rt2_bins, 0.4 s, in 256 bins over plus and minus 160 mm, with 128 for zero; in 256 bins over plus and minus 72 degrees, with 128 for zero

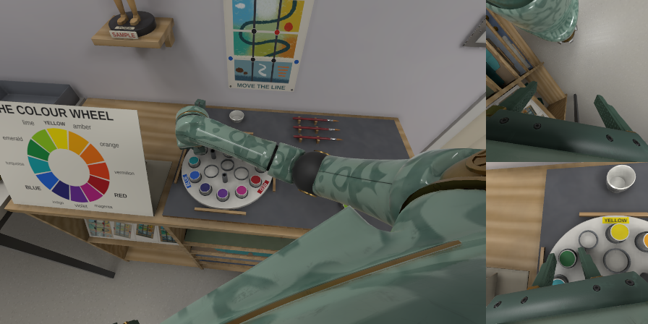R 569 -148 871, 44 -15 -88, -35 -94 -2, 42. L 223 275 706, 10 -2 -99, -16 99 -4, 110. Base. Head -30 55. Camera 108 -36 1428, 50 -29 -82, -50 -87 0

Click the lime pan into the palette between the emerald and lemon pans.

0 127 127 133 128 128 128 157 128 128 128 128 128 128 0 128 128 128 128 128
